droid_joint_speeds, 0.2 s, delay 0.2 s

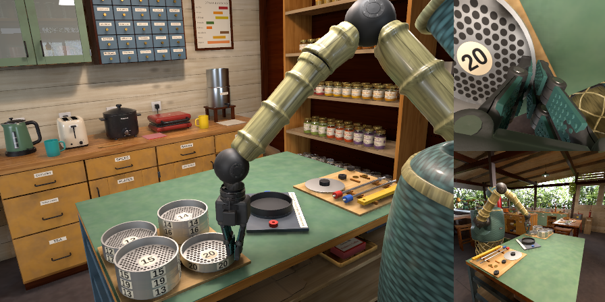R joints 141 -3 51 113 -41 -44 122, 528 185 39, 1 1 -100, -71 -71 -1, 6. Torso joints 538. Camera -139 583 529, 83 -49 -27, -52 -85 -6

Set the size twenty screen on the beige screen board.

[-0.01, 0.00, 0.00, 0.00, 0.00, -0.01, 0.00, 0.78, 0.001]
